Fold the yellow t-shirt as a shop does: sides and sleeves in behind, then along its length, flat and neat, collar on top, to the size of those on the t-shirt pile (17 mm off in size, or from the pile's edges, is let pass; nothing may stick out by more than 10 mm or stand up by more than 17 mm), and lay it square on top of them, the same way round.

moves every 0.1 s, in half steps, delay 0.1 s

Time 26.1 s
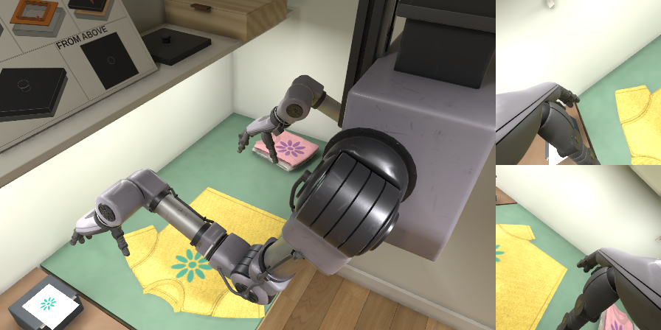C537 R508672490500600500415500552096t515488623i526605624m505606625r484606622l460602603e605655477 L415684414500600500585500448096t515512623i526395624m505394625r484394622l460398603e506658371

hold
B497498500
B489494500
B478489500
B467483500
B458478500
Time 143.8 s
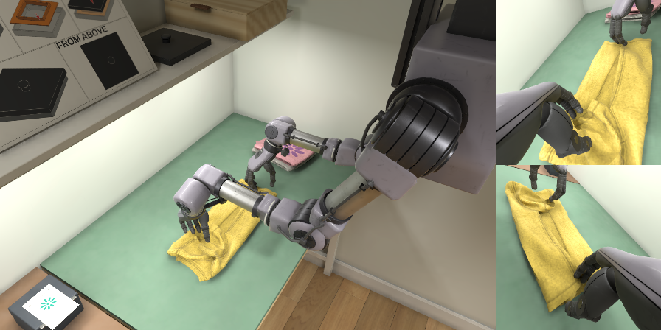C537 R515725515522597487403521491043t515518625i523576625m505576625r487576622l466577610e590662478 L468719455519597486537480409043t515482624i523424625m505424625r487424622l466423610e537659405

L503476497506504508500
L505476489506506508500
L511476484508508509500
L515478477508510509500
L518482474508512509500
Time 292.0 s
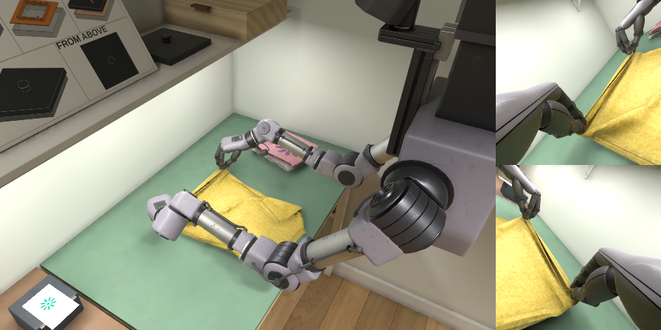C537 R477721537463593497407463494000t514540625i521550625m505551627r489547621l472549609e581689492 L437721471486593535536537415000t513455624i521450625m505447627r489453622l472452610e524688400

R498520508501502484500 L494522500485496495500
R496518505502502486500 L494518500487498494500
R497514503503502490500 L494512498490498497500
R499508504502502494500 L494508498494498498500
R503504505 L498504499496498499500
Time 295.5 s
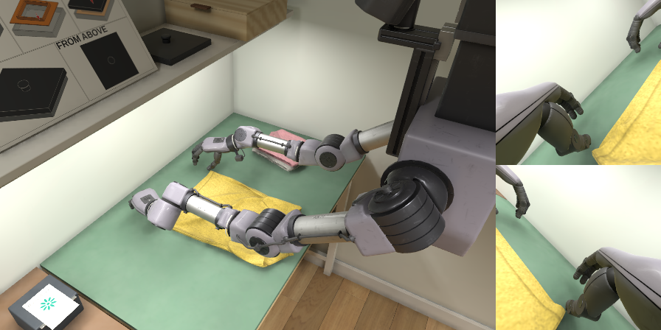C537 R459725545456590506411456512039t515520624i523574625m505574625r487574622l466575610e566675496 L421725484475590536551543426038t515479624i523427625m505427625r487426622l466426610e514673412

R491484508499494496500t500497500i500503500m500503500r500503500l499503500 L487484502499506498500t500504500i500497500m500496500r500497500l499497500
R493478510499492496500 L487478500497508497500i500498500r500498500
R498480508499490496500 L492478500495510496500m500498500
R502480507499488496500 L497480497495512496500
R505480506500486494500 L498480493495514496500
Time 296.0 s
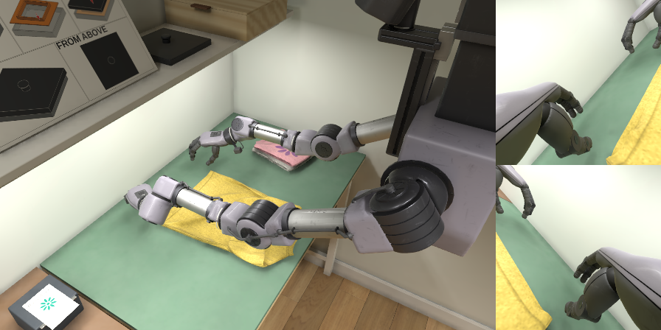C537 R457720547459591502409459505045t515517624i523577625m505577625r487577622l465578610e563669500 L419720484480592535546540421045t515483624i523423625m505423625r487423622l466423610e508667413

R507480504500486494500 L498480491494516498500
R510480501500484494500 L503482490495518496500
R513482498500480494500 L507482490495520496500
R513482498500480494500 L508482488494520498500
R515484498500480494500 L510484488494518498500
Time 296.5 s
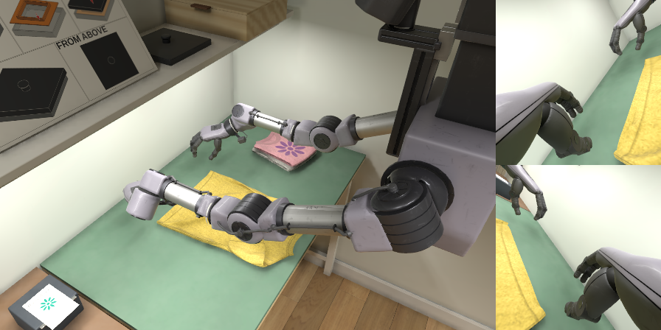C537 R460715547465594497407465491045t515517624i523577625m505577625r486577622l465578610e562664505 L420715482487594533534535413046t515483624i523423625m505423625r487423622l466422610e503661411

R516488496500482494500 L510486488495516496500
R513490498500486494500 L509488490495514496500
R509492498501492496500 L506492493496510499500
R507496498501494498500 L504496495498506499500
hold
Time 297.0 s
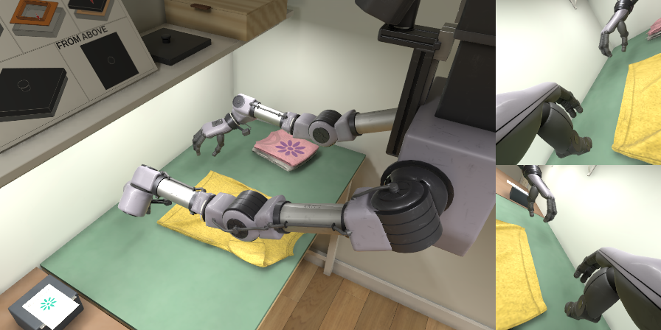C537 R464712547470595493407469478045t515517624i523577625m505577625r486577622l465578610e562661508 L422712479493595530522531408046t515483624i523423625m505423625r487423622l466422610e500657410

hold
hold
R501500498500498500500 L504502499498502499500
R506502495501494498500t500501500i500499500m500499500r500499500l500499500 L507502496498506499500t500499500r500501500
R511502491501490496500 L514504494496510499500i500501500m500501500l500501500
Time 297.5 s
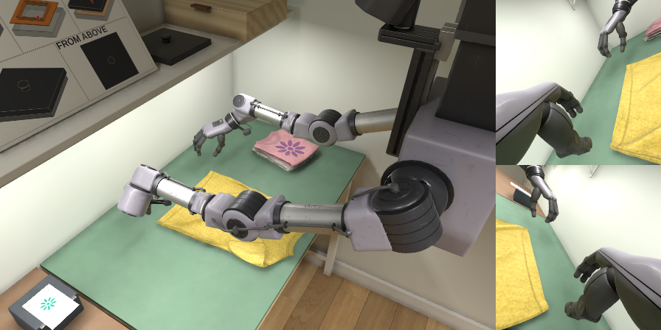C537 R464712546470595493408469477045t515517624i523577625m505577625r486577622l465578610e562660508 L423712479494595529521530407046t515483624i523423625m505423625r487423622l466422610e500657410

R517504486502486492500t500502500i500498500m500498500 L520504489494514500500t500498500i500502500m500502500r500502500l500500499
R522508482503482490500t500504500r500498500l500498500 L527508485492518500500t500497500m500501500l500502500
R528508477503478490500t501509499i500496500m500498500r500497500l501497500 L532508482490522497500t500492499i500504500m500502500r500503500l501503500
R530508476503476490500t500501500i500499500m500499500l500498500 L535508481488524498500t500498500i500502500m500503500
R530508476505474489500t500504499i500497499m500498499r500497500l501497500 L537508482488524498500t500496500i500503500m500502500r500503500l501503500
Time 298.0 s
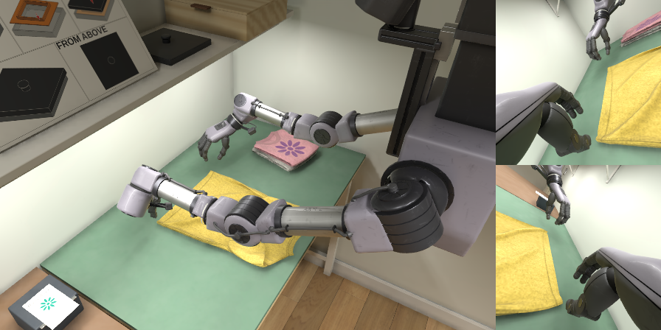C537 R470714542479597491411477461036t515523624i523574625m505575625r487575622l466575610e562662508 L429714475498597523506523403038t515478624i523426625m505425625r487425622l466425610e501660409

R530510476505474489500t499498500i500498500m500498500r500499500l500499500 L539510482488524498500t500501500r500501500l500501500
R528508475505476489500t500501500m500499500r500497500l501497500 L535508481489524501500t500499500i500503500m500503500r500503500l501502500
R528508475505476489500t500507499i500496500m500498500 L535508481489524501500t500497500m500502500r500502500
R528508475505476491500t500501500i500498500m500498500r500497500 L535508481487522500500t500500501m500501500r500501500l500501500
R525508480504478493500t500501500m500499500l500498500 L532508484489520501500t500501500r500501500l500502500
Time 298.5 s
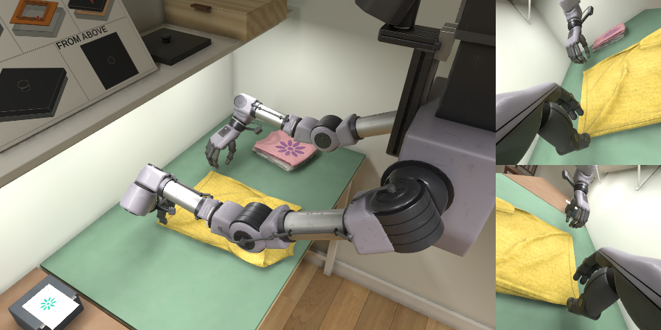C537 R479717534491599493422488439029t515527624i523570625m505572625r487571621l467572610e563665506 L440716469502599511482511402032t515476624i523430625m505428625r487429622l467428610e505666408

R520506483504482493500t500504500i500497500m500498500 L526506489492516500500t500497500i500503500m500502500r500501500
R514504488504488495500t500499501i500499500m500498500 L517504492496512501500t500499500i500501500m500501500l500501500
R507502492503494497500t500502500i500498500m500499500 L509502497498508501500t500498500i500501500r500501500l500501500
Rt500497500i500501500m500499500 L505502497t500501500m500501500
R502500501500498500500t500498500
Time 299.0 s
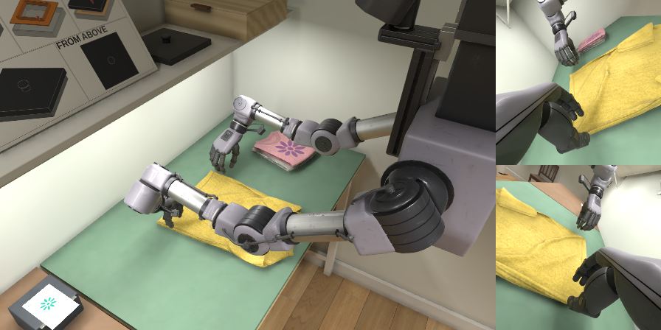C537 R482718531495600495428493431027t515527624i522568625m505570625r487570621l467571610e563666504 L444718467502600507472507404030t515475624i522431625m505429625r487430622l467429610e507668409

hold
R500500500 Lm500501500
B501500500
B509501499
B523502498
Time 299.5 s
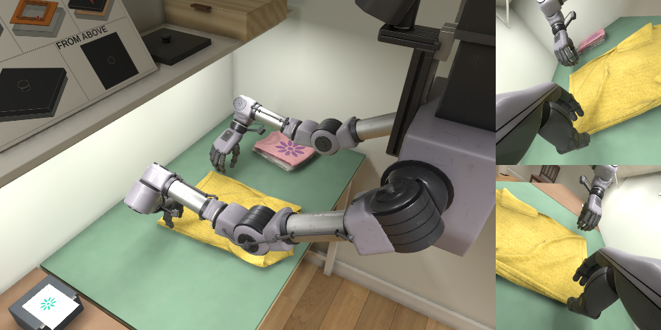C537 R482718532495600495428493430029t515525624i522569625m505570625r487570621l467571610e562666505 L444718467502600507472507404030t515476624i522431625m505431625r487430622l467430610e505668409

B534502497
B534502497
R499498502 B523502497
hold
hold
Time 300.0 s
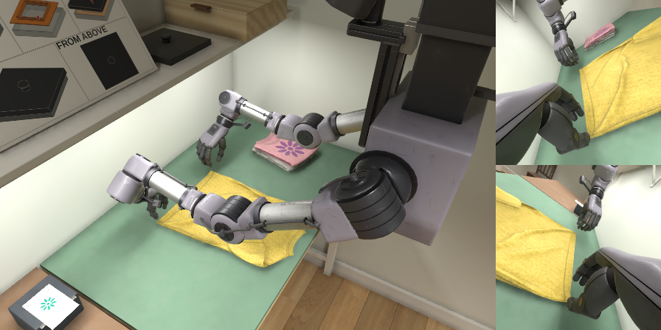C537 R470717540495600495428493431029t515525624i522569625m505570625r487570621l467571610e551666511 L431717476502600507471507404030t515476624i522431625m505431625r487430622l467430610e494668416

hold
hold
hold
hold
hold
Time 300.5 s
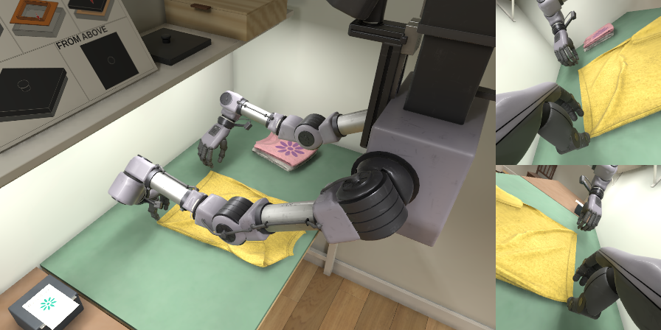C537 R471718539495600495428493431029t515525624i522569625m505570625r487570621l467571610e551666511 L432718475502600507472507404030t515476624i522431625m505431625r487430622l467430610e494668416

R500502500 L500502500
R500504500 L500504500
R500510500 L500510500
R500514500502500499500 L500514500498500501500
R498516499 L500516500
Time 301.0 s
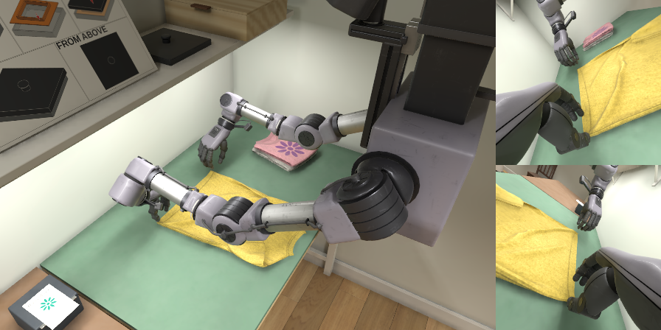C537 R471719539495600496428494431029t515525624i522569625m505570625r487570621l467571610e551666511 L432720475502600506472506404030t515476624i522431625m505431625r487430622l467430610e494668416

R498520499502500499500 L500520500498500501500
R500522500503500497500 L500522500496500501500
R500522500 L499520502
R500520500501500498500 L499520502498500501500
R500520500502500499500 L500520500498500501500
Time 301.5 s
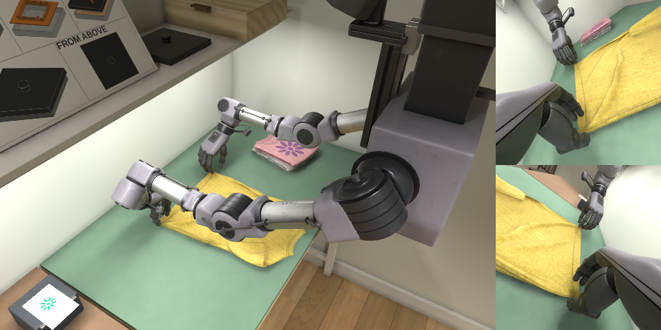C537 R471725539497600497428496431029t515525624i522569625m505570625r487570621l467571610e550664511 L432725475501600504471504404030t515476624i522431625m505431625r487430622l467430610e494666418

R500518500502500499500 L500518500
R499516498 L500514500498500501500
R498510499501500498500 L500510500
R500506500 L500506500
L500502500
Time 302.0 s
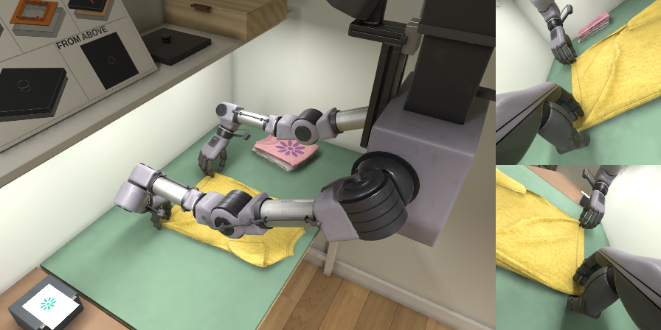C537 R471729539499600499428498431029t515525624i522569625m505570625r487570621l467571610e548661511 L432729475500600502471502404030t515476624i522431625m505431625r487430622l467430610e493664419

hold
hold
hold
R500502500496500505500 L498502499507500498500
R502502501491500510500t500501500i500499500m500499500r500499500l500498500 L498504499512500495500t500498500i500502500m500501500r500501500l500502500
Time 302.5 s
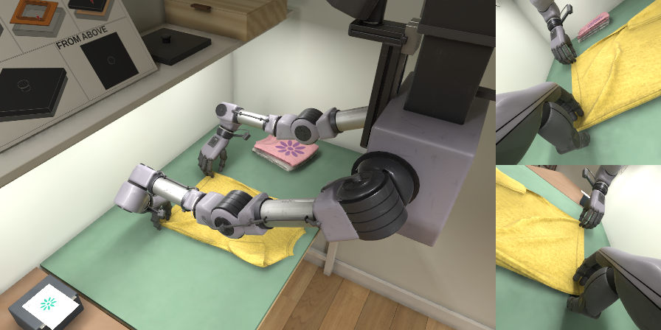C537 R471729539498600498428498431029t515525624i522569625m505570625r487570621l467571610e548661511 L432729475500600502471502404030t515476624i522431625m505431625r487430622l467430610e493665419

R502502501493500508500t500502500r500495500l501495500 L501502498509500497500t500497500r500505500l501505500
R498500499497500503500t501508498i500496499m500498499r501494500l501494500 L501502502t501492498i500504499m500502499r501506500l501506500
R499502498498500501500t501516496i499492498m500496499 L503502505502500499500t501484496i499508498m500504499r501506500l501505500
R497500497t501516496i499492498m500496499 L503502505504500499500t501483496i499508498m500504499
R498500499499500502500t502519493i499490497m500494498r500499500l500499500 L503500505t502481494i499510497m500505499
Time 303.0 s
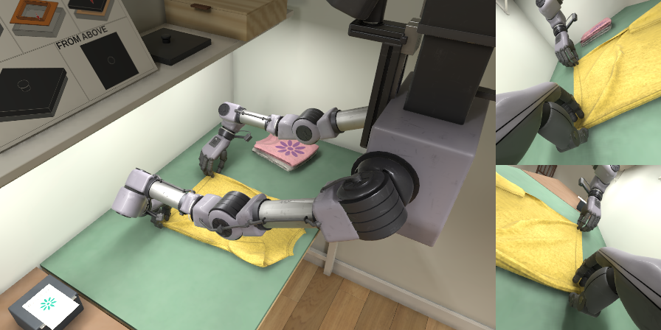C537 R471729539493600494428491431014t516536622i522563624m505567624r488564621l468565610e549662512 L432729476503600509471509405015t516465622i522437624m505434624r488437622l468436610e492664417

R497500497497500503500t502517493i499490497m500494498r500498500l500498500 L501500502502500499500t502484493i499509497m500506498r500502500l500502500
Rm500494499r500497500l501497500 L501500504502500499500t501488496i499507498m500506499r500503500l501503500
R496498499499500502500t501511496i499492498r500497500l501497500 L499500504502500499500t501490496i499508498m500505499r500503500
R497500497498500501500t501511495i499490497m500496499r500497500l501497500 L501500502502500499500t501490496r500503500l501503500
R497500497497500503500t502512495i499489497m500496499r500497500l501497500 L499500502504500499500t501488495i499511497m500504499r500503500l501503500
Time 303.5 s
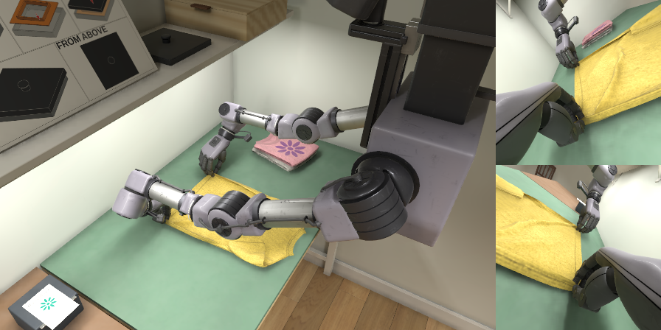C537 R470729538491599492428488431000t516546619i522559624m505560623r488560621l469561610e549661513 L433729477504599511471512405000t516455620i522441624m505441623r488441622l469440610e491664417

R498500499496500505500t502513494i499488496m500495499r500497500l501497500 L501500502506500500500t502486494i499512496m500505499r500503500l501503500
R499502498494500505500t502514494r500497500 L501500502507500498500r500503500
R499500498494500505500i499487496m500495499l500498500 L501502502507500498500t502485493i499514495m500505499l500502500
R498500499496500505500t502515493r500498500 L499498504507498498500r500502500l500502500
R501502498497500503500i499486495m500494498r500498500l500498500 Lt502484493m500505499r500502500
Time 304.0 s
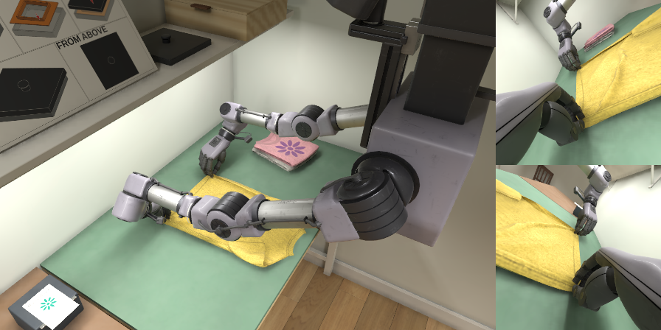C537 R469729537487598488429483432000t516546620i522559624m505558624r488557622l470558610e549660514 L433729478505598517472517406000t516454620i521442625m505443623r488444622l470443610e491664416

R501502498498500501500t502517493i499486495r500498500 L502502499502500499500i499515494l500502500
Rm500494498l500498500 Lt502483492m500505498
Rt502517492i499485495r500499500 Li499516494m500506498r500502500l500502500
Rt503517491i499484494m500493497r500498500l500498500 Lt502483492
Rt503518491 L500500500
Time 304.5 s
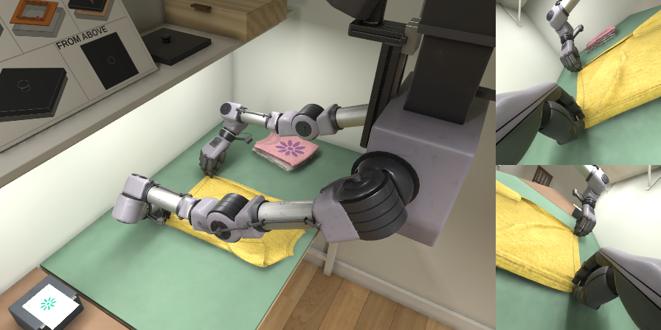C537 R469729537486598487429481432000t515546621i521558625m505558624r489554622l470555610e549659515 L433729478505598519472519406000t516454621i521442625m505444624r489447622l470446610e491664415

Rm500493497l500498500 Lt502482491i499517494l500501500
Ri499484494r500499500 Lm500506497r500501500
hold
Lt503481491m500507497l500501500
R500498500m500492497 L500498500i499517493
hold
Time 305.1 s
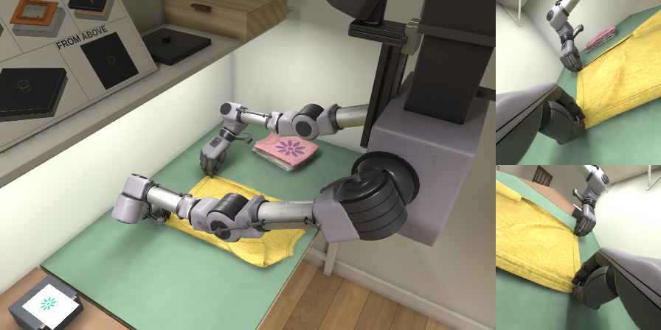C537 R469729537486598487429481432000t515546621i521558625m505557624r489553622l471554610e549659515 L433729478505598519472519406000t516454621i521442626m505444624r489448622l471447610e491664415

R500496500i499484493r500499500 L500496500r500501500
R501492498499500502500t503520491 L499492502
R501488498l500499500 L501488502502500499500
R501486496 L504486501
R497484495498500501500i499483493 L503484503
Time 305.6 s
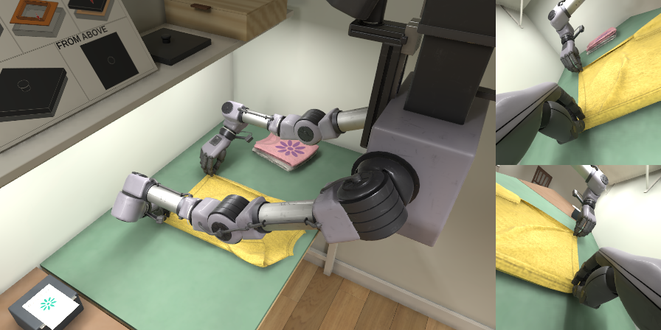C537 R469727537485598487429480432000t515546621i521558625m505557625r489552622l471553610e551663514 L433727478506598519472520406000t516454621i521442626m505444625r489449622l471447610e491665415

R496482493t504520490r500499500 L502482507502500501500
R495482494498500501500m500491496 L502482507502500499500
R496484493498500501500 L504484507502500499500
R495484490497500503500 L506484508502500499500
R495484488 L507484511502500499500
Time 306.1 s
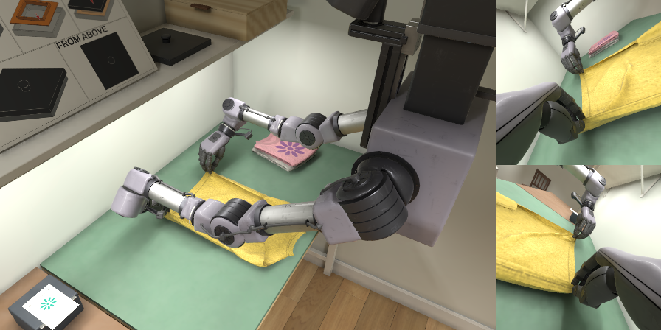C537 R468722535484597484429478433000t515546622i521558625m505557625r489551622l471553610e552666512 L434722480506598521472522406000t516454621i521442626m505444625r489449622l471447610e493668415

R493484488499500502500l500499500 L507484512502500499500
R490482485499500502500 L506482514504500499500
R488482484498500501500 L509482517
R489484482497500503500 L511484518502500499500
R488486484 L511488520502500499500
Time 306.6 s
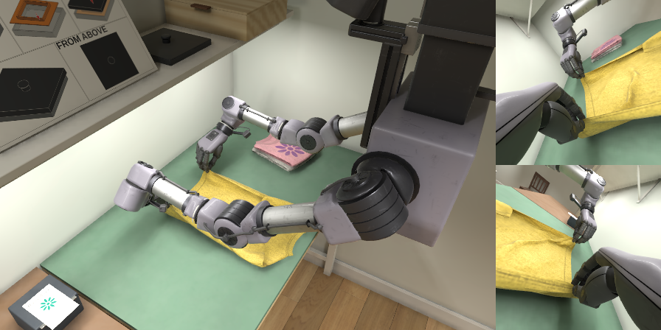C537 R465717530482597483430475433000t515546622i521558625m505557625r489551622l471552610e552669509 L437717484507597524473525407000t516454621i521442626m505444625r489449622l471447610e495670416

R487490481498500501500 L511490520504500499500
R487492481497500503500 L511492518
R489496482497500503500 L511496518502500499500
R489502482497500503500 L511500520504500499500
R489504482497500503500 L511504520504500499500
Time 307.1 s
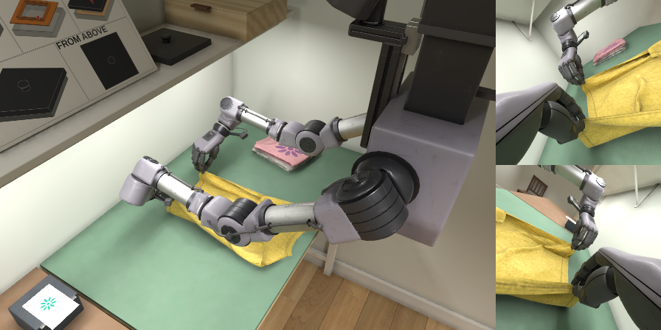C537 R462716525479596480431471434000t515546622i521558625m505557625r489551622l471552610e551669507 L440716489508596527473528408000t516454621i521442626m505444625r489449622l471447610e497670418

R489508482497500503500 L511508518504500499500
R489512482496500505500 L511512518507500498500
R488512484496500505500 L509512517507500498500
R490512485497500503500 L508512517504500499500
R489514486497500503500 L508514515504500499500
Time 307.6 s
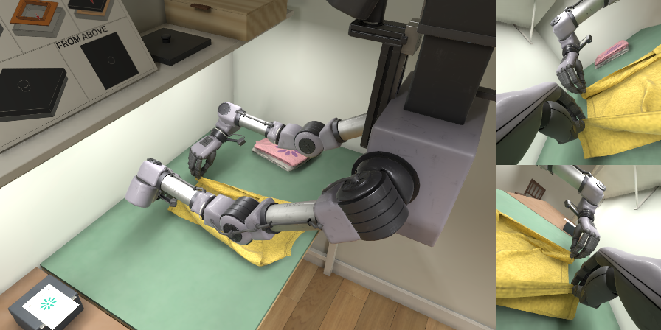C537 R459718521476595478432467435000t515546622i521558625m505557625r489551622l471552610e551669506 L443718494509594531473533409000t516454621i521442626m505444625r489449622l471447610e498670419

R491516487497500503500 L507516512504500499500
R493516489497500503500 L507516511504500499500
R494516492 L505516510
R495516494498500501500 L503518509502500499500l500501500
R496516493 L504516507502500499500
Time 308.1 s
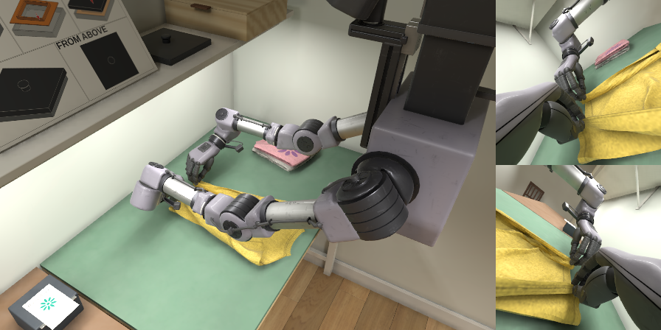C537 R457723518474593475432464436000t515546622i521558625m505557625r489551622l471552610e549667505 L444723497510593534473536411000t516454621i521442626m505444625r489449622l471447610e498669420

R495514494499500502500 L501514504t503481490
R497512497499500502500 L501512502502500501500
R498510499 L499508502
L499506502
R498502499
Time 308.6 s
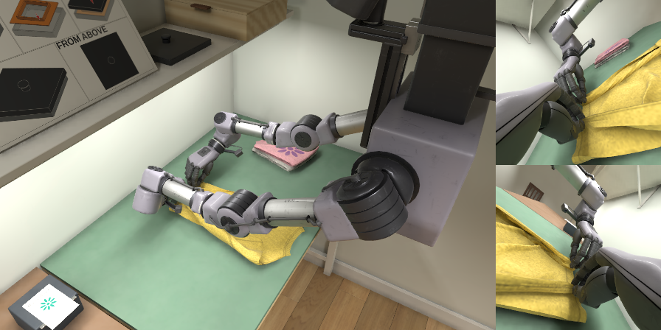C537 R456726517473593474433463436000t515546622i521558625m505557625r489551622l471552610e547664506 L445726498510593536474537411000t516454621i521442626m505444625r489449622l471448610e496666421

hold
hold
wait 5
L501502502
R499502498 L503502503
R499504496 L503502503
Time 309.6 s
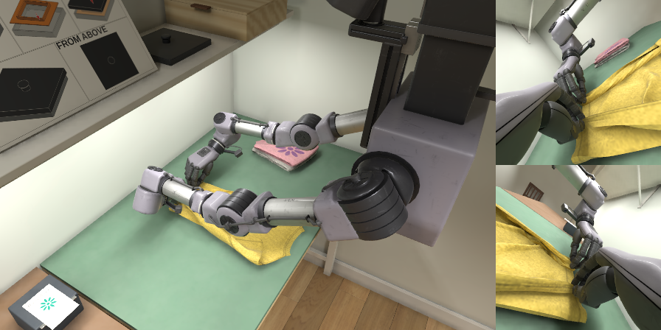C537 R456726517473593474433463436000t515546622i521558625m505557625r489551622l471552610e547663507 L445726499510593536473537411000t516454621i521442626m505444625r489449622l471448610e496666422

R499504496 L503504503
R499504496 L503504503
R497502497 L501502502
R500502500t502513494i499488495m500494497r500503500l499503500 L498502499t502488495i499513495m500504498r500497500l499497500
R501502502t501500500i500494498m500498499r500505500l499504500 L497502497t500500501i500506498m500501500r500495500l499496500
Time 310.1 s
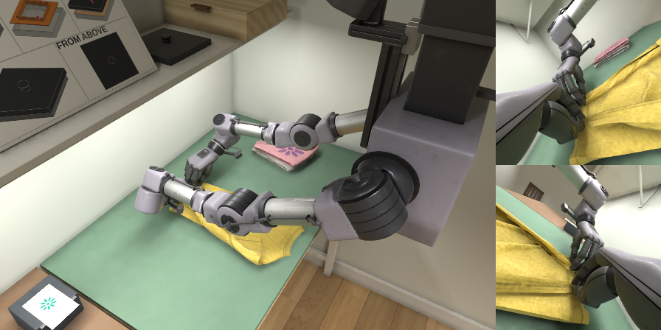C537 R456727516473593474433463436000t515546622i521558625m505557625r489551622l471552610e546663506 L446727499510593536473537411000t516454621i521442626m505444625r489449622l471448610e497666422

R503502505t500488503i500503500m500504500r499507500l498509500 L497502497t499513503i500497500m500494501r499493499l498492500
R503500505t500489503i500501500m500501500l499505500 L499502496t499511503i500500499m500498500r499494500l499496500
Rt500486502i500505500m500504500r499507500l499507500 L499498498t499515502i500496499m500494500r499493500l499495500
R501500502t500490500i501507500m500506500r499508500l499506500 L499498498t500510501i501493500m500494500r499492501l499494500
R502498501t500492500r499507500l499506500 Lt500508500r499493500
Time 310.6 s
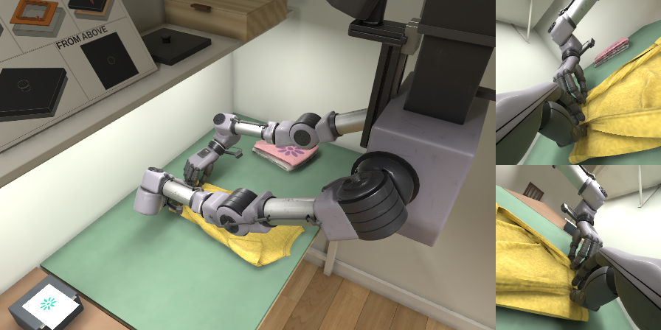C537 R456727516473593474433463436009t515535624i522559625m505559625r488558621l469560610e547663507 L445727499510593536474537411009t515465624i522441625m505441625r488441621l470441610e496666422

Rt500494500l499504500 Lt500506500l499494500
R502498499t500496500 L501496498
R500492500t500496500m500501500r500501500l500502500 L501492498t500504500m500499500
R500488500 L502488499l500499500
R500482500t500499500i500501500m500502500r500501500 L502484501t500500501i500499500m500499500r500499500l500499500
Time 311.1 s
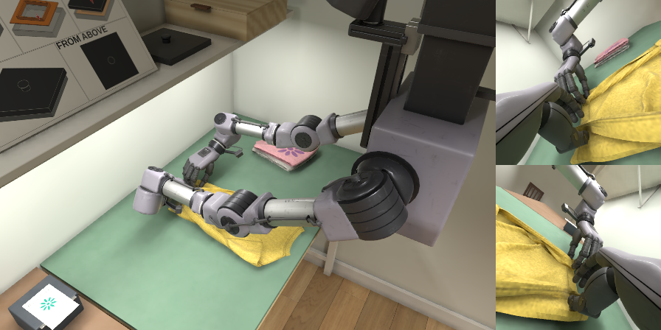C537 R456726517473593474433463436023t515527624i522565625m505565625r488565621l468566610e548665506 L445726498510593536474537411024t515474624i522434625m505435625r488434621l468434610e497667421

R501478498t500501500m500501500r500501500l500501500 L502480501t500499500m500499500l500499500
R502474501t500500501i500502500m500502500r500502500l500502500 L501474498t500499500i500498500m500498500r500498500l500498500
R509468505501502498500 L501466490498498499500
R518462510502506499500t500499500i500502500m500502500r500502500l500502500 L499462481496496499500t500501500i500498500m500498500r500498500l500498500
R524460511503508497500 L500460473496492501500
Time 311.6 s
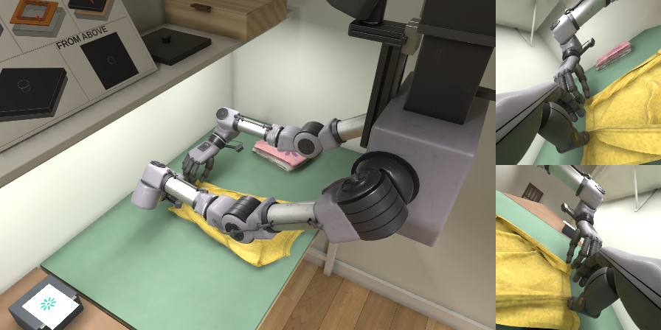C537 R458718517473593475432464436027t515526625i522567625m505568625r487568622l467569610e552673503 L445718497510593535474537411026t515474624i522432625m505432625r487432621l467432610e501673419

R528460512503508497500t500499500r500501500 L499460468496490501500t500501500m500499500
R529460515501510496500 L500462466496490501500t500501500l500499500
R532462518501514496500i500501500m500501500r500501500l500501500 L500462465496488501500t500501500m500499500r500499500
R535468517503514497500 L501468463496486501500
R535472517503514497500 L501472463498484499500
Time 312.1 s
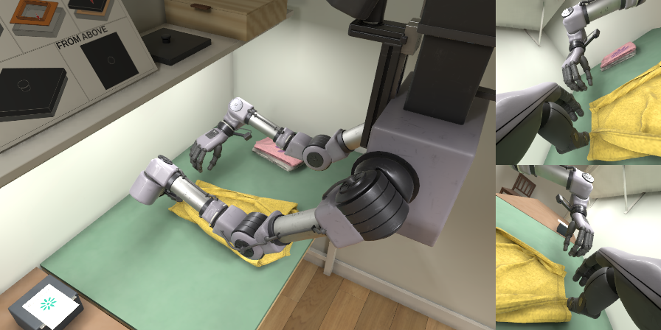C537 R466708522474594481424467443029t515525625i522569625m505569625r487569622l467570610e560681500 L445708488505595532484533407029t515475624i522431625m505431625r487431621l467430610e507682413

R527476514501514498500 L499476468498486499500
R523482513501512498500 L500482473498488499500
R516490509500508500500 L501490484498492499500
R509494505500504500500 L501494490
R503496503 L499496496
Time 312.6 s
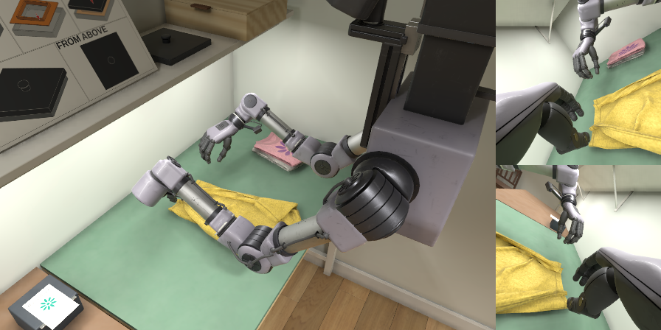C537 R472703525473595484419469451030t515525625i522569625m505569625r487570622l467570610e564685500 L445703481502595531494531405029t515475624i522431625m505431625r487430621l467430610e509686409

hold
hold
hold
B499500500
B493500500
B482500501
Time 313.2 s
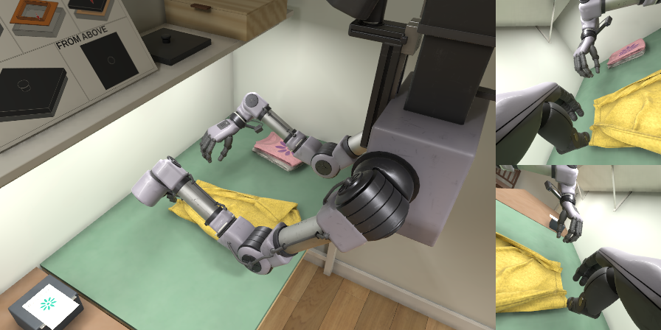C537 R472703525473595484418469451030t515525625i522569625m505569625r487570622l467570610e565685500 L445702480502595531494531405029t515475624i522431625m505431625r487430621l467430610e509686409

B468499501
B456499501
B447499502
B442499502
R501500498500502500500 B437498502
